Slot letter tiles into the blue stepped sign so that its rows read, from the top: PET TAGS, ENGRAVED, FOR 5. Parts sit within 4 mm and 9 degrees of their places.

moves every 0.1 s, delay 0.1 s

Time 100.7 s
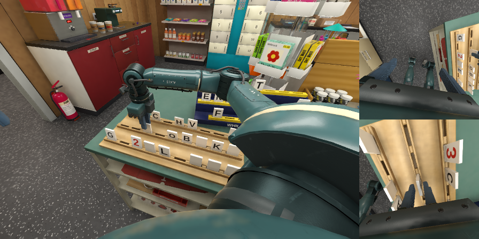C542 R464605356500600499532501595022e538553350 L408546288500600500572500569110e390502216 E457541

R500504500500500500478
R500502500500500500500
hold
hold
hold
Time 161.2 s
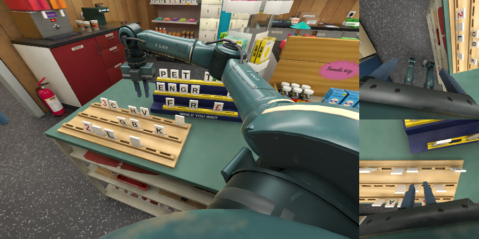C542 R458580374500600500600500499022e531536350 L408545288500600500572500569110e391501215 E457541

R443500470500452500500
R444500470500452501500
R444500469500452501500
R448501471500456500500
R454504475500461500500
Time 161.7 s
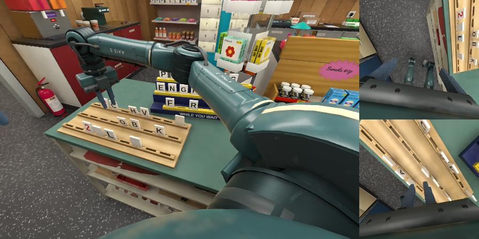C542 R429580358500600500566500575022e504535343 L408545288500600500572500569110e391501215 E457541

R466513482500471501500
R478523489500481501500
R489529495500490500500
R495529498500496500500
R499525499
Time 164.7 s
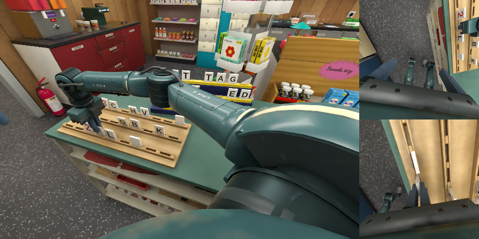C542 R415605351499600499531501595006e489547334 L408545288500600500572500569110e391501215 E457541

hold
R500499500
R500495500
R500488500
R500473500
R502459500500501500500
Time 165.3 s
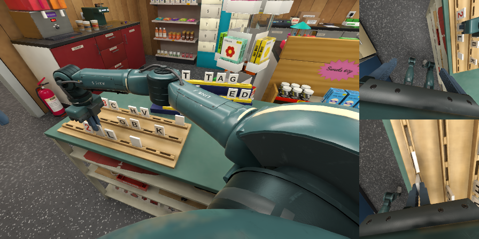C542 R415602351499600500531501595006e489546334 L408545288500600500572500569110e391501215 E457541

R508449503500505500500
R516448507500512499500
R531449514500523499500
R545455520500533500500
R557467526500540500500
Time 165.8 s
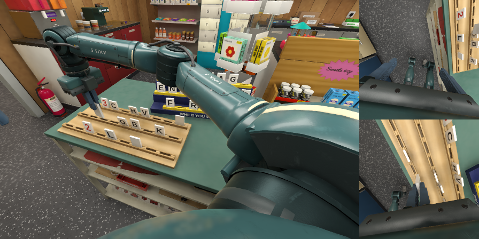C542 R425577355499600500553500585006e495534338 L408545288500600500572500569110e391501216 E457541

R562480528500545500500
R563492528499547499500
R564498529499547499500
R564501529500547500500
R564501529500547500500
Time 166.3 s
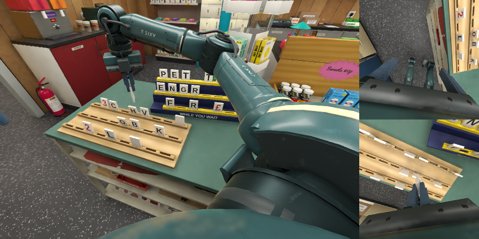C542 R456569369500600500598500521006e524531349 L408545288500600500572500569110e391501215 E457541

R564500529500547500500
R564500528499547499500
R563500528499547499500
R563500529500547500500
R563500529500547500500e540500490
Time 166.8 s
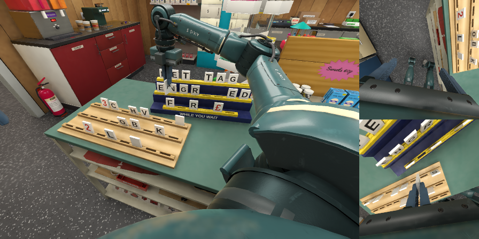C542 R489569385500600500580500441006e550534349 L408545288500600500572500569110e391501215 E457541

R563500528500546500500
R562500528500546499500
R560501527500544499500
R552500523500538500500
R543502519500531500500
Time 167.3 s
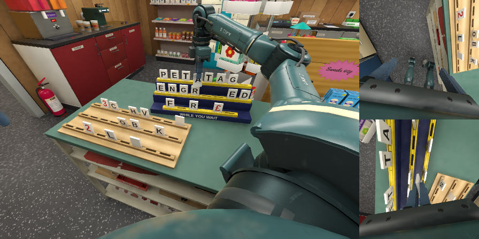C542 R521570399500600500512500401006e567535344 L408546288500600500573500569110e390501215 E457541

R528508513500521500500
R516517508500513500500
R507525504
R502528501
R500525500
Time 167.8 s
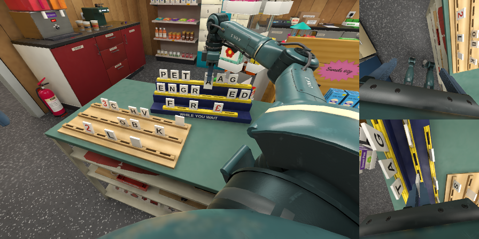C542 R532577404499600499484499401006e571537343 L408546288500600500572500569110e390501215 E457541

R500519500
R499512500500500500500
R499506500
hold
R500500500
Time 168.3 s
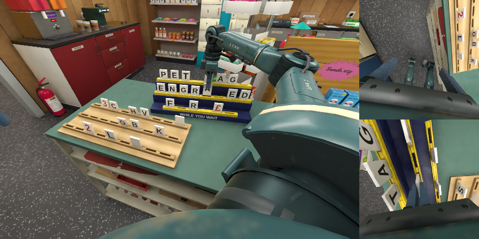C542 R532585404499600499484499401006e572539342 L408546288500600500572500569110e390501215 E457541

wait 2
R501501500500500499500
R501503499500501498500
R499505500
R498507500
R498509501
R498510500
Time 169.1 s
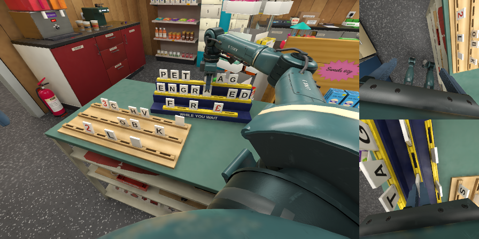C542 R532587404501600499483500401006e572540342 L408546288500600500573500569110e390501215 E457541

R499509500
R500507500
hold
hold
hold
R500503500500500500516
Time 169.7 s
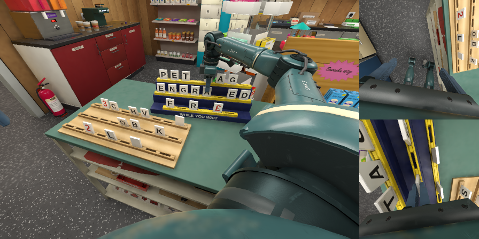C542 R532589404501600500483500401006e572541342 L408546288500600500573500569110e390501216 E457541

R500500500
R501494500
R501486499
R499478499500499500500
R496475498500497500500
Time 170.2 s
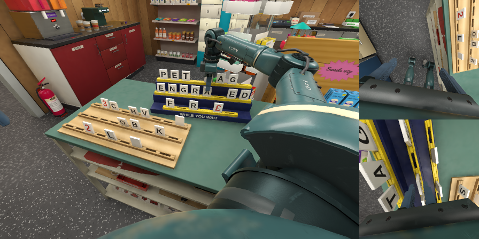C542 R532586404501600500483500401022e573540342 L408546288500600500572500569110e390501216 E457541

R488481495500489500500
R478490491499480500500
R464497486499469499500e486494506
R454499482499460499500e482495508
R449499479499454500500
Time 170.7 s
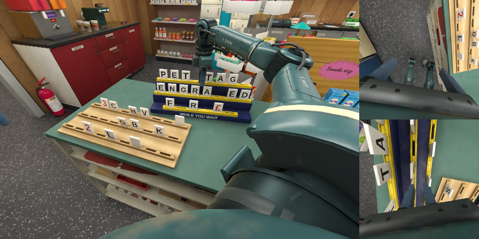C542 R520579399502600499518499402022e569537344 L408545288500600500572500569110e390501215 E457541

R447500478498452500500
R447501478498452499500
R446500479499452499500
R446500478499452499500
R447500479499452499500
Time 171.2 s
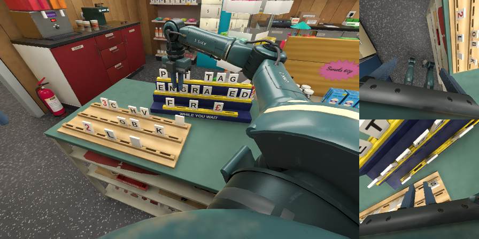C542 R493579388504600499586496449022e555536348 L408545288500600500572500569110e391501215 E457541

R447500479499452498500
R446500479500451498500
R446500479500451499500
R447500479500452499500
R447500480500452499500e457493495
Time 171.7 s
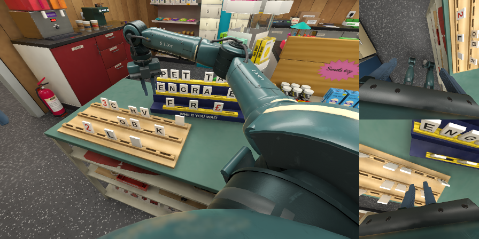C542 R465579377506600503594493533022e534535350 L408545288500600500572500569110e391501216 E457541

R447501480501453499500
R450501481501456500500
R457506483501461499500
R467515488501471500500
R478525492501481500500
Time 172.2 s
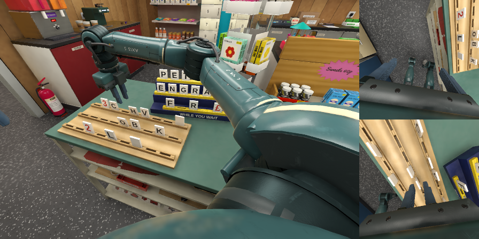C542 R440581367504600508544491589022e513534346 L408546288500600500572500569110e390501215 E457541

R489530496500490500500
R496530499500495500500
R499525500
R500519500
R500511500
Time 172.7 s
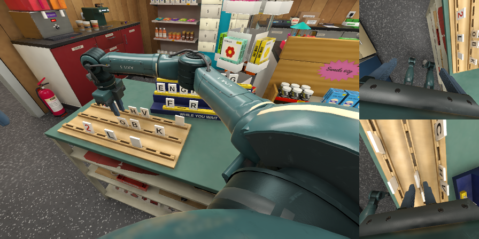C542 R436595365503600509531490595022e508540345 L408546288500600500573500569110e390501215 E457541

R500506500
hold
hold
hold
R500505500
R499511501500501500500
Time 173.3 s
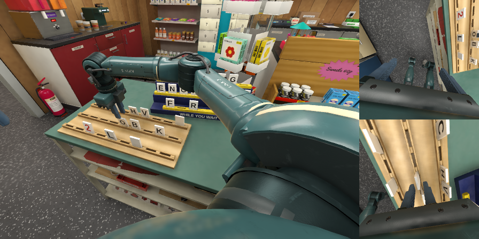C542 R436597365502600509531491595022e508542345 L408546288500600500572500569110e390501215 E457541

R500517501
R500518500
R500516500
R500512500
R500507500
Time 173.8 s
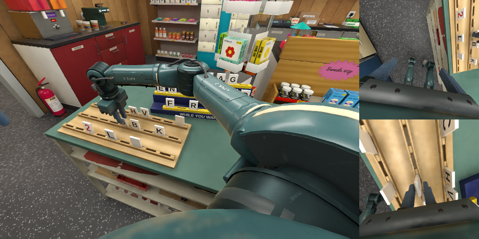C542 R436605365503600509532491594022e508545345 L408546288500600500572500569110e390501215 E457541

R500504500500500500478
hold
hold
hold
R500499500
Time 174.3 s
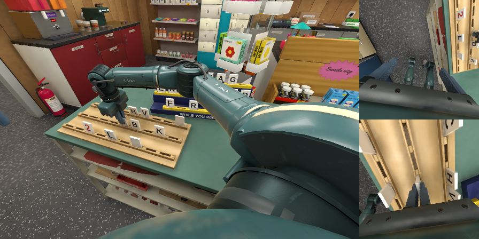C542 R436607365503600509532491594006e507546345 L408546288500600500572500569110e390501215 E457541

R500495500
R500487500
R501471500
R501458500
R503451501
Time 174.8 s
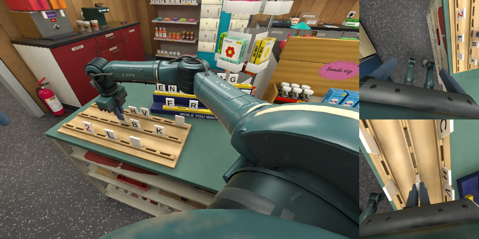C542 R436598365502600509532490594006e508544345 L408546288500600500572500569110e390501215 E457541

R509455503499499500500
R523467509498498500500
R538481516498497501500
R552492522498497501500
R561497526497496500500
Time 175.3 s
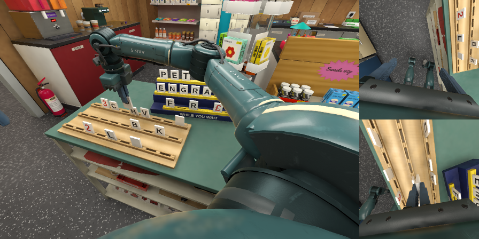C542 R447581370501600507529493595006e516535347 L408546288500600500572500569110e390501215 E457541

R565500528497495500500
R566501528497495500500
R565501527497496501500
R563501526497496500500
R557501524497496500500
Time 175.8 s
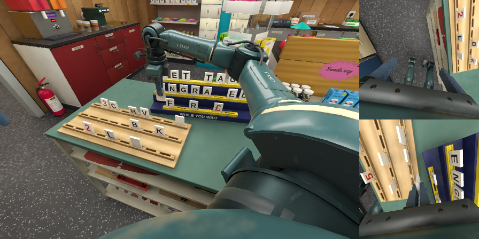C542 R480581385499600503522498598006e545537350 L408546288500600500572500569110e390501215 E457541

R549501521498496500500
R534507514
R520514508499499500500
R509523504
R503528502
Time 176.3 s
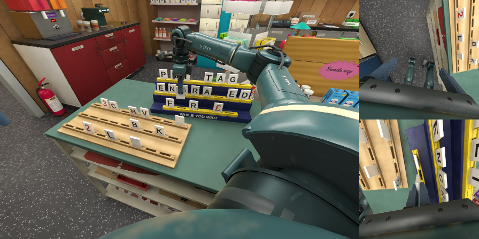C542 R499585393499600499517501599006e559539347 L408546288500600500572500569110e390501215 E457541

R500528500
R499521500
R500513500
R500506500
R500502500
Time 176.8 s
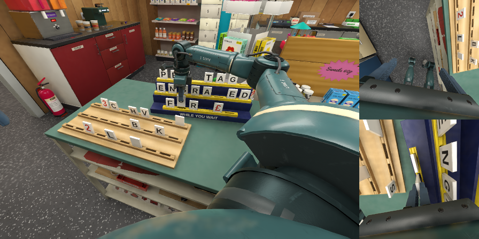C542 R500596393499600499517501599006e560543347 L408546288500600500572500569110e390501215 E457541

hold
hold
R500502501e499497501
R501503502
R500503502
R500503501500499500500
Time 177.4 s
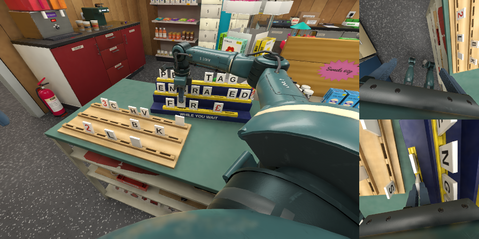C542 R500597393499600499517501599006e559542347 L408546288500600500572500569110e390501215 E457541

R501505500
R502507500
R502509500
R502510500
R500509500
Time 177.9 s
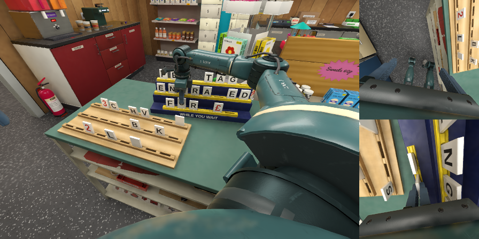C542 R501600393499600499516501599006e560543347 L408546288500600500573500569110e390501215 E457541

R499507500
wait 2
R499504500500500500500
hold
R500503500500500500516
R501502500
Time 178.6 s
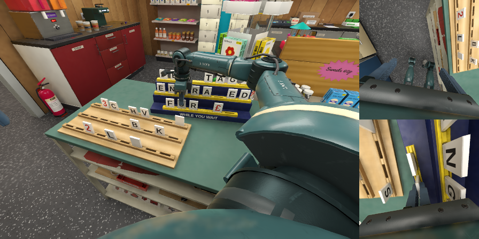C542 R500602394499600500516500599006e559544347 L408546288500600500573500569110e390501216 E457541

R501499500
R500492499
R500487499
R499480500
R497475500
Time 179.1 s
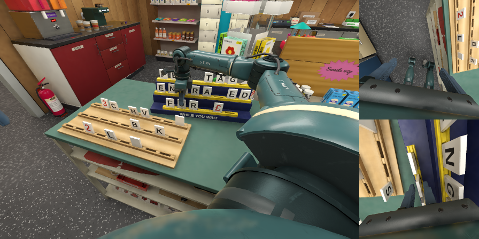C542 R501600393499600500516500599022e560543347 L408546288500600500572500569110e390501215 E457541

R487479497500501500500
R477488493500503500500
R461495490500504500500
R449498487500505500500
R440500484500506500500
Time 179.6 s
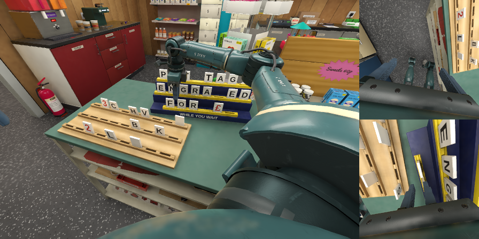C542 R491591391499600500520500598022e554541349 L408546288500600500572500569110e390501215 E457541

R440501484500507500500
R445500486500506500500
R454500488500505500500e460496499 Le500500501
R466500491500504500500
R479501494
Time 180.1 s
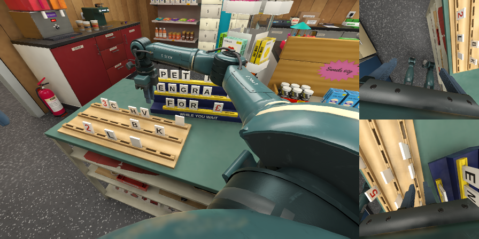C542 R463592383500600499530501595022e530540350 L408546288500600500573500569110e391501215 E457541

R490504497
R496508499
R499512500
R500515500
R500512500
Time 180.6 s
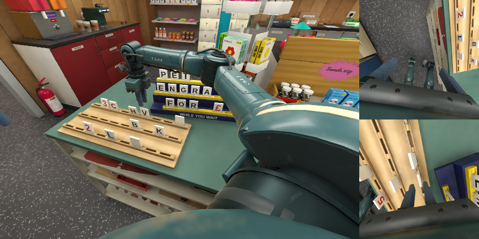C542 R457594381500600499532501595022e525541350 L408546288500600500573500569110e390501215 E457541

R500506500
R500502500
hold
hold
hold
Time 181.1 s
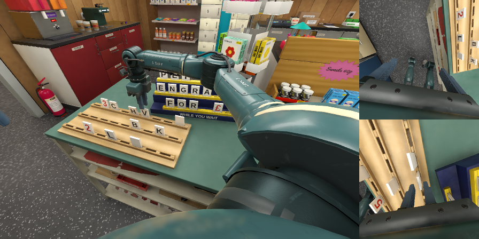C542 R457598381500600499532501595022e525543350 L408546288500600500572500569110e390502215 E457541

R500505500
R500510501
R500515501
R500515500
R500514500
R500511500
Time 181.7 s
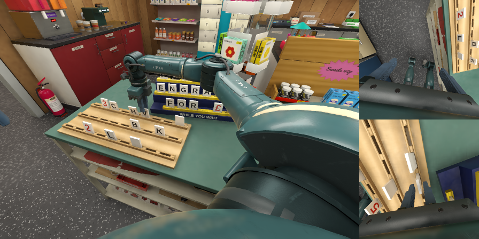C542 R457603382500600499532501595022e525545349 L408546288500600500572500569110e390502215 E457541

R500507500
R500503500500500500478
hold
hold
hold
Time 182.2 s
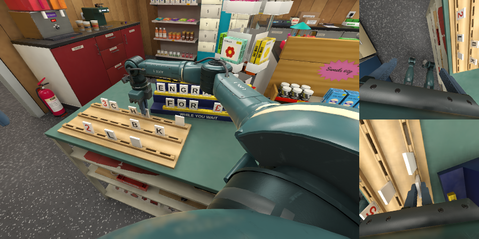C542 R457606382500600499532501595007e525547349 L408546288500600500572500569110e390501215 E457541

hold
R500495500
R500488500
R501473501
R505459501
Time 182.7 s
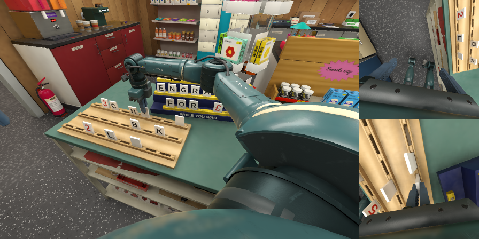C542 R457603382500600499532501595006e525546349 L408546288500600500572500569110e390502215 E457541

R517449503
R531447506500499500500
R548448510500498500500
R559454512500497500500
R566466514499496499500
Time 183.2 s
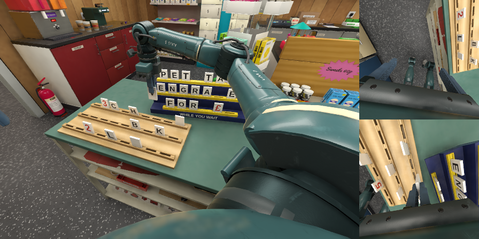C542 R472577385499600500530500595006e535536350 L408546288500600500573500569110e390502215 E457541

R569479515499496499500
R569491515499497499500
R568498514500497500500
R568501514500497500500
R569501515500497500500
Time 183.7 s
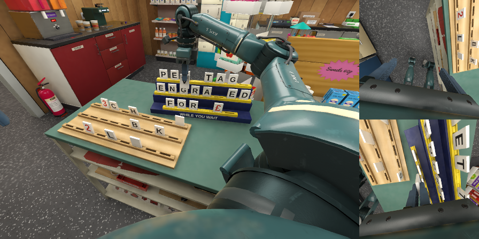C542 R507569393499600500524501597006e560534347 L408546288500600500572500569110e390502215 E457541

R567500515500496500500
R565500514500496500500
R557500512
R548502510500498499500
R531508507
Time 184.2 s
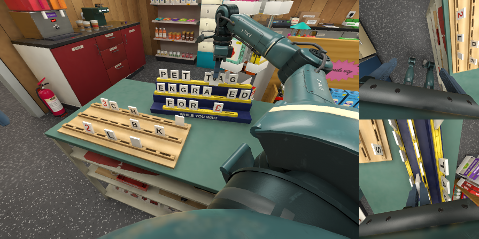C542 R540570400499600499518501598006e577537339 L408546288500600500572500569110e390502215 E457541

R519516504
R508524502
R502528501
R499526500
R499520500
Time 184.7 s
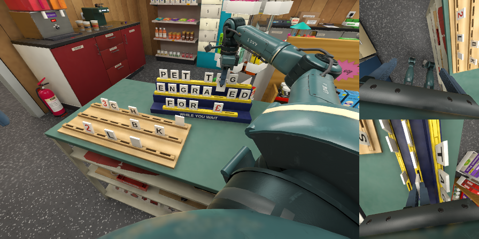C542 R547580402500600499517501599006e581539337 L408546288500600500572500569110e390502215 E457541

R500512500
R500506500
R500502500
hold
hold
R499503500500499500500
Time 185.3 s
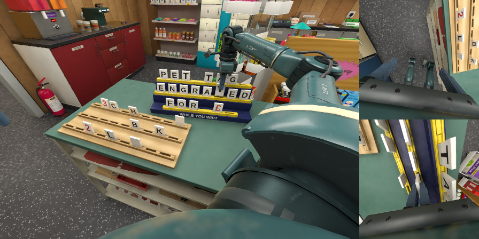C542 R547585402500600500517501598006e582540336 L408546288500600500572500569110e390501215 E457541

R498505500
R499507500501499500500
R501508500
R503509500
R502510500
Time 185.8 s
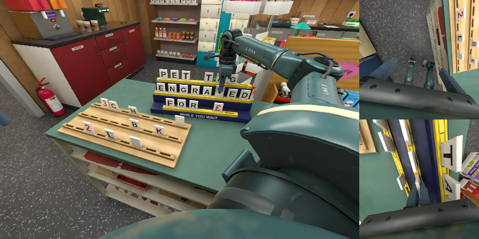C542 R547588402500600500516500599006e583540336 L408546288500600500573500569110e390502215 E457541

R500509500
R499507500
hold
hold
hold
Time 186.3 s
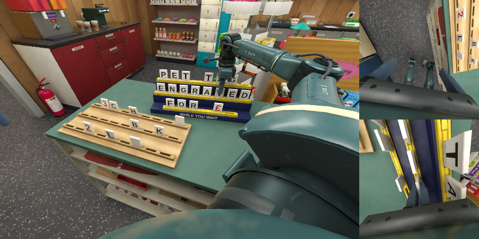C542 R547590402500600501516499599006e583541336 L408546288500600500573500569110e390502216 E457541

R500502500500500500516
R500500500
R500494500
R500486499
R499478499500499500500
R497475498500497500500
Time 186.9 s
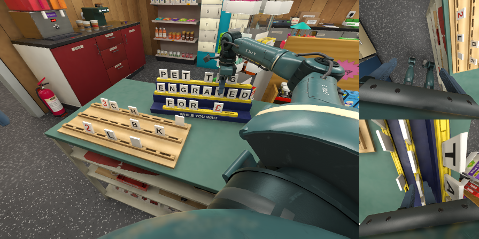C542 R547588401500600501516499599022e583541336 L408546288500600500572500569110e390502215 E457541

R489481492500489500500
R479490485500480500500
R467497477500469500500
R458500470500460500500e498497500
R452501466500454500500e494497503
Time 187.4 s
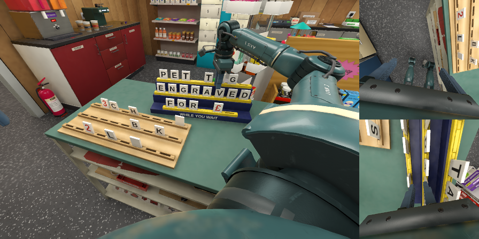C542 R539580395500600501489499599022e583540336 L408546288500600500572500569110e390501215 E457541

R450500464500453500500e490497506
R450500464500452500500e487499509
R450499464500452500500e484497510
R449500463499452500500
R449500464499452500500
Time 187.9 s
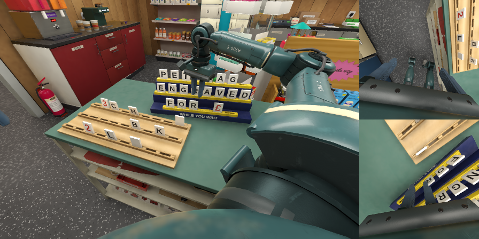C542 R513580377500600501418499557022e578538339 L408546288500600500572500569110e390501215 E457541

R449501464500452500500
R449500464500452500500
R449500463500452500500e463495514
R450500464500452500500e457495513
R450500464500452500500e454496511
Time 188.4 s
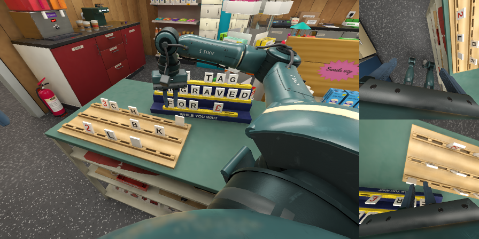C542 R487580358499600501403499475022e561537347 L408546288500600500572500569110e390502215 E457541

R450500464500452500500e452495508
R454501467500456500500e453496505
R460503471500461500500
R470514479499471500500
R480524486499481500500
